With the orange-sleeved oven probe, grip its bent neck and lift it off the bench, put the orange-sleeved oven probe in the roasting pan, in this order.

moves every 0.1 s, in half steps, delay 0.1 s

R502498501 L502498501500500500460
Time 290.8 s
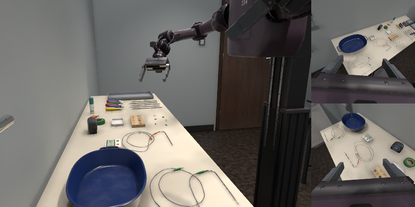C513 R494537520475567430407505537110e566476619 L537493367439568540545488588110e649446378

L500506516500500500460
L497516536498500499460
L494530557497498498460
R502500504 L489542577497498498460
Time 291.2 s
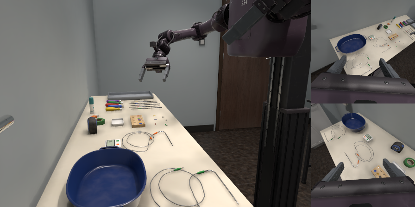C513 R494537520475567430407505537110e566476619 L536497374439569539544489589078e651447379

L485546587497498498460
L486548590497498498460
L487548588497500498473
L485548587497500498500e478514482
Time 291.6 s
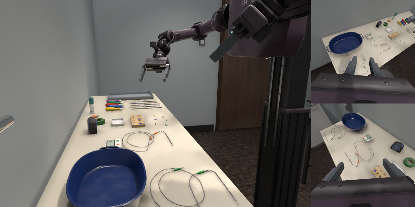C513 R494537520475567430407505537110e566476619 L532510396440571537543490590022e650449378

L486550585498498496500e468520476
L486550585497498498500
L488550586495498497500
L488550586
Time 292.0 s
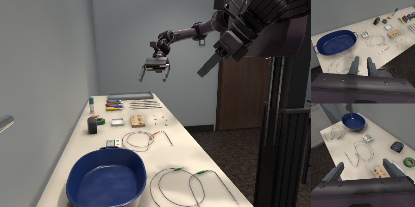C513 R494537520475567430407505537110e566476619 L529521414442574534542492590022e642453372

L485550587497498498500
L486552585495498497500
L486552585
L486552582497498498500
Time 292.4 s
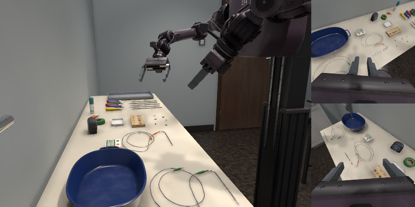C513 R494537520475567430407505537110e566476619 L525531431443576532541493591022e623461365

L486552582495498497500
L485552584495498497500
L485552584497498498500e384568515
L486554582498498496500
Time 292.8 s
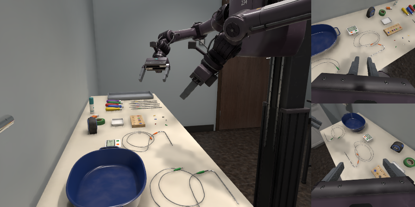C513 R494537520475567430407505537110e566476619 L521545452444578528539495592022e598476364

L484554581497498498500
L484556581495498497500
R503498499 L485554580
L485556580497500498500
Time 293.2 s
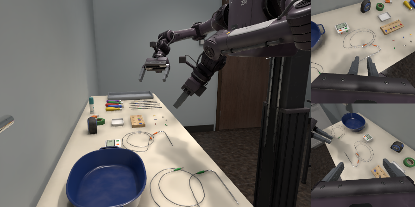C513 R494537520475567430407505537110e566476620 L517558470446580525538497592022e577491375

L483560579497498498500
L483560576498498496500e437548574
L482562573498500496500
L480562569497500498500
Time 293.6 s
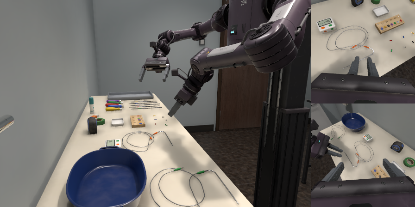C513 R494537520475567430407505537110e566476620 L512572487448582522537499593022e563502391

L479564562497498498500
L481562551
L483554536498500499500
L485544521498500499500
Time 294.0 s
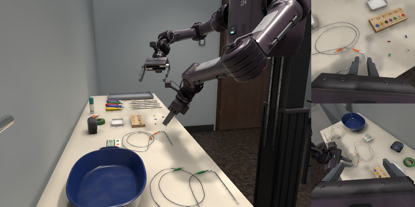C513 R494537520475567430407505537110e566476620 L508584497449583520536500593022e557509405

L490528508
L499510502
hold
hold
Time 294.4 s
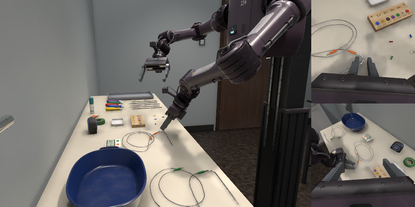C513 R494537520475567430407505537110e566476620 L506588499449584520536500593022e556510408

L501498498
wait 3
L502498497
hold
hold
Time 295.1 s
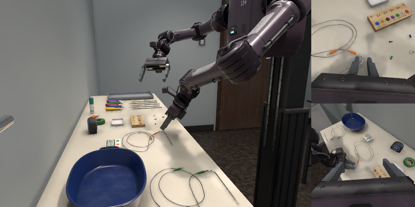C513 R494537520475567430407505537110e566476620 L506587499449584520536500593022e556509408

L503498499
L500500500
L499502502
L497504501
L497506501
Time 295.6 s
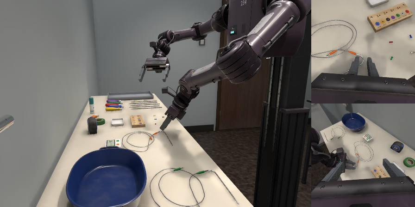C513 R494537520475567430407505537110e566476620 L505588499449584520536500593022e556510408

L497506501
L497506501
L497504501501498498500
L497504501
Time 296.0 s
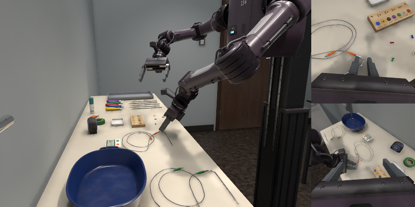C513 R494537520475567430407505537110e566476620 L504590500449584519535500594022e556510410

L500506500500500500500
L503510499
L501508498
L501508498
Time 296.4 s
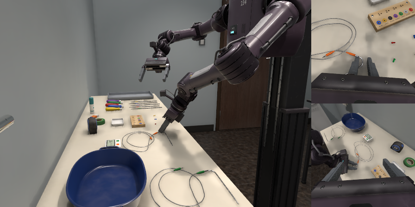C513 R494537520475567430407505537110e566476620 L504591500449584519536500593022e555510410

L501498498
hold
hold
hold
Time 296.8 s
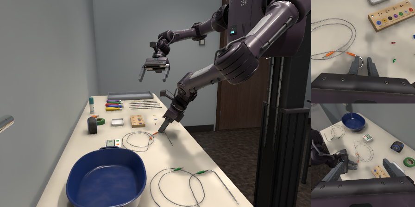C513 R494537520475567430407505537110e566476619 L504591500449584519536500593022e555510410

hold
hold
L503498499500500500478
hold
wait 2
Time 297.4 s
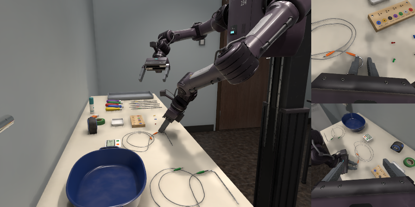C513 R494537520475567430407505537110e566476620 L504591500449584519536500593021e555510410

hold
hold
hold
hold
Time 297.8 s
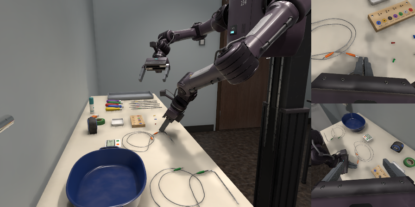C513 R494537520475567430407505537110e566476620 L504591500449584519536500593003e555510410

hold
hold
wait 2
L504500498
hold
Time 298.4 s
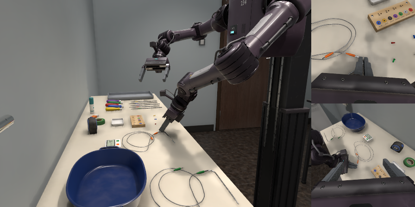C513 R494537520475567430407505537110e566476620 L504591500449584519536500593003e555510410

hold
L502482497
L503460495
L498434492
L497418486
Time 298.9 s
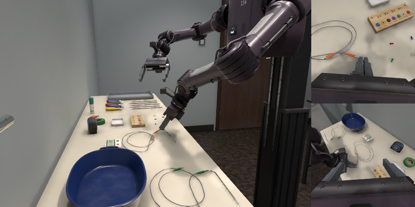C513 R494537520475567430407505537110e566476620 L504585499449584520536500593003e556509408

L492418474
L492430467
L494458478
L498486492
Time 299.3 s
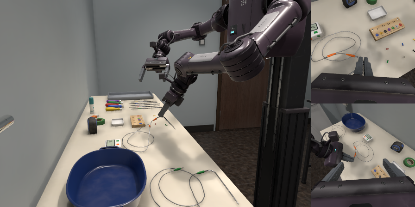C513 R494537520475567430407505537110e566476620 L503569494449584520536500593003e557507403

hold
hold
hold
hold
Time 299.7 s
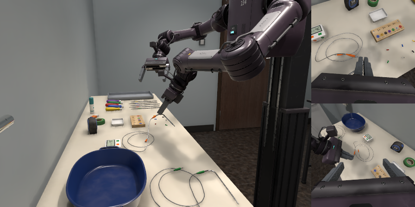C513 R494537520475567430407505537110e566476620 L502569494449584519536500593003e557507404

hold
hold
hold
hold
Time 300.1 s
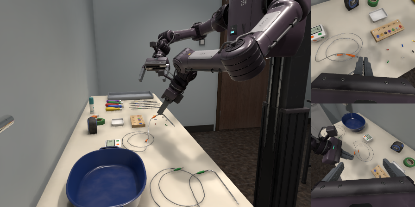C513 R494537520475567430407505537110e566476620 L502569494449584519536500593003e557507404

hold
hold
L493486477
L483474455500498500500
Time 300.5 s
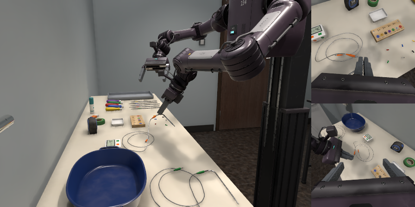C513 R494537520475567430407505537110e566476620 L501568492449584519536500593003e557507402

L472468434
L464468420500496500500
L461472414500496500500
L460480411500496500500
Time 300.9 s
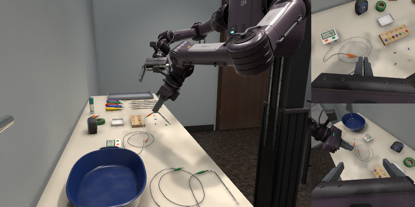C513 R494537520475567430407505537110e566476620 L494561476449584518533500594003e561501392

L461490409500496500500
L461496409500496500500
L461500409
L461500409500496500500
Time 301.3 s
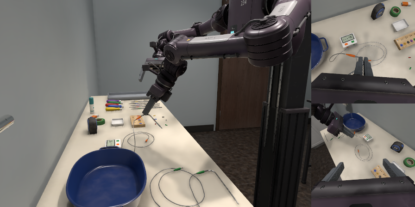C513 R494537520475567430407505537110e566476620 L486560458449584517531500595003e566495384

L459500408
L458500410500496500500
L458500410500496500500
L461500409498496499500
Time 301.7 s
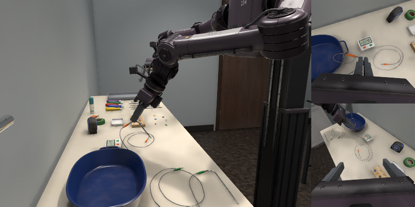C513 R494537520475567430407505537110e566476620 L476561438449584515528500596003e570492379

L461500409498496499500
L461502409500496500500
L462512412500496500500
L465526418
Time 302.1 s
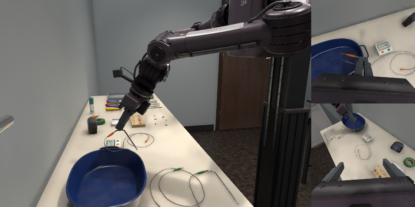C513 R494537520475567430407505537110e566476620 L466562416449585514525500597003e570489378

L476554446500496500500
L490578473
L500584493499498502500
L503574499
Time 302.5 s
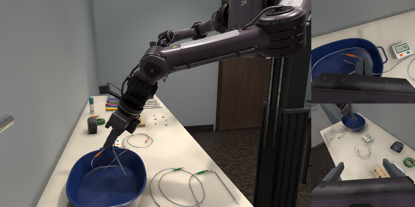C513 R494537520475567430407505537110e566476620 L462575408449585513524499597003e567494382

L505560503
L503546502
L503532499
L504522500
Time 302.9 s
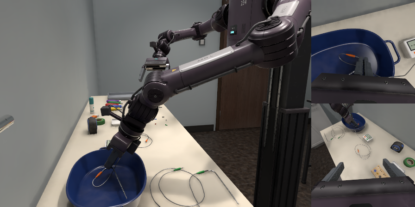C513 R494537520475567430407505537110e566476620 L462588408449585512523500597003e566499386

L503510502
hold
hold
hold
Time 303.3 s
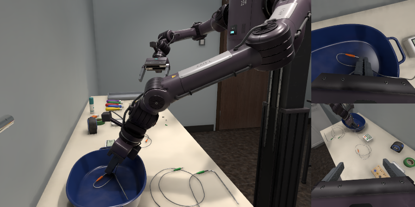C513 R494537520475567430407505537110e566476620 L462590408449585512523500597003e566499387

hold
hold
L502498501
hold
hold
hold
L503498499500500500519
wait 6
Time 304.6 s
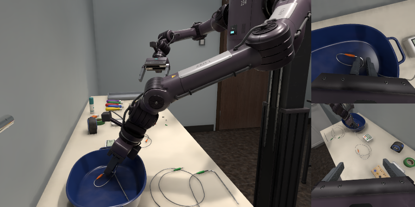C513 R494537520475567430407505537110e566476620 L462590408449585512523500597022e566499387

L502498501
L503490499
L504478500
L508462498
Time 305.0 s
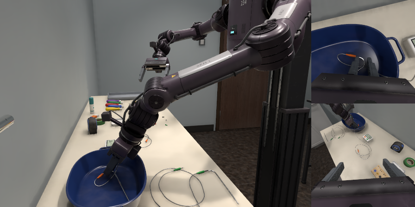C513 R494537520475567430407505537110e566476620 L462588408449585512523500597022e566498386

L513444498
L519430495501500503528
L526424495501500505500
L533422492503500507500
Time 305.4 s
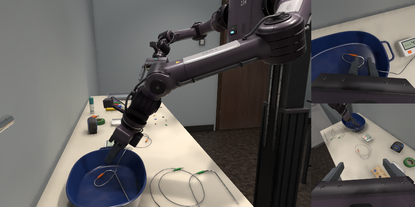C513 R494537520475567430407505537110e566476620 L465576408447584512523500597022e573493378

L538422490502500508500
L540432491502500508500
L537446492503500507500
L526464495
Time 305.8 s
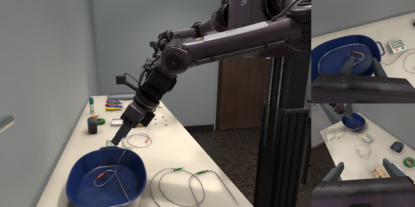C513 R494537520475567430407505537110e566476620 L473560406442581513523500597050e584486370

L513486498
hold
hold
hold
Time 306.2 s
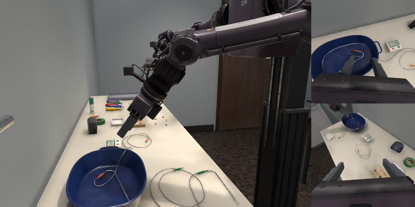C513 R494537520475567430407505537110e566476620 L475557405442580514523500597050e585485370

hold
hold
hold
hold
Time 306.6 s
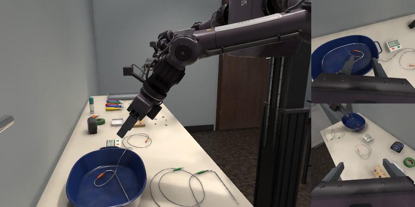C513 R494537520475567430407505537110e566476620 L475557405442580514523500597050e585485370

hold
hold
hold
hold
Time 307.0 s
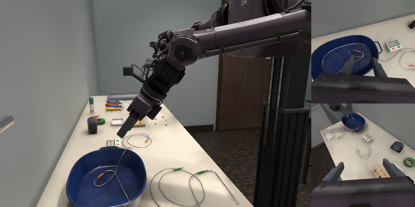C513 R494537520475567430407505537110e566476620 L475557405442580514523500597050e585485370

hold
hold
hold
hold
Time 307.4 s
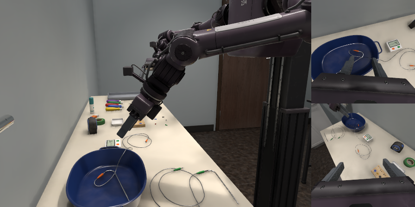C513 R494537520475567430407505537110e566476620 L475557405442580514523500597050e585485370

done
